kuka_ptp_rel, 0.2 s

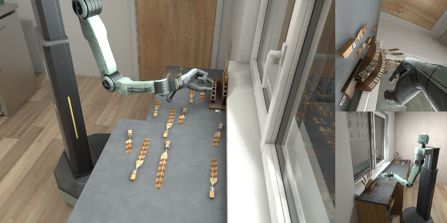R joints 64 12 98 78 -61 -133, 529 -461 890, 74 -62 -26, 67 67 32, 16, tips 19 32 148, 20 81 150, 8 52 85, -13 50 76. Torso joints 526. Base. Camera -317 -1499 1643, 41 71 -57, 87 -49 1

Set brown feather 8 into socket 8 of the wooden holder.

PTP_REL {A1 5.21, A2 -2.34, A3 4.08, A4 -3.42, A5 -0.44, A6 7.43}
GRIP(16.0)
SET_thumb({thumb_x 0.8, thumb_y 0.1, thumb_z 1.0})
SET_middle({middle_x 0.1, middle_y 0.0, middle_z 2.3})
SET_ring({ring_x 0.0, ring_y -0.8, ring_z 1.5})
